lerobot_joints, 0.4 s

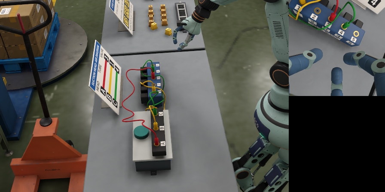R joints 58 5 116 48 41 11, 336 -352 233, 52 -10 -85, -19 -98 -1, 29, tips 0 -32 147, 17 10 146, -13 8 147. Torso joints 271. Base. Camera 751 1121 1266, -11 -74 -66, -97 21 -7
{"j1.pos": 58.1, "j2.pos": 5.2, "j3.pos": 116.3, "j4.pos": 47.9, "j5.pos": 41.0, "j6.pos": 11.2, "grip.pos": 20, "thumb_x.pos": 0.0, "thumb_y.pos": -32.3, "thumb_z.pos": 146.9, "index_x.pos": 16.5, "index_y.pos": 10.1, "index_z.pos": 146.2, "middle_x.pos": -13.3, "middle_y.pos": 7.8, "middle_z.pos": 146.8, "t1.pos": 271.2, "forward.pos": 0.0, "left.pos": 0.0, "turn_left.pos": 0.0}

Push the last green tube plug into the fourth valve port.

{"j1.pos": 57.8, "j2.pos": 5.0, "j3.pos": 115.6, "j4.pos": 46.4, "j5.pos": 41.5, "j6.pos": 13.0, "grip.pos": 20, "thumb_x.pos": 0.0, "thumb_y.pos": -32.6, "thumb_z.pos": 147.2, "index_x.pos": 16.7, "index_y.pos": 10.1, "index_z.pos": 146.2, "middle_x.pos": -13.3, "middle_y.pos": 7.9, "middle_z.pos": 146.8, "t1.pos": 271.2, "forward.pos": 0.0, "left.pos": 0.1, "turn_left.pos": 0.0}
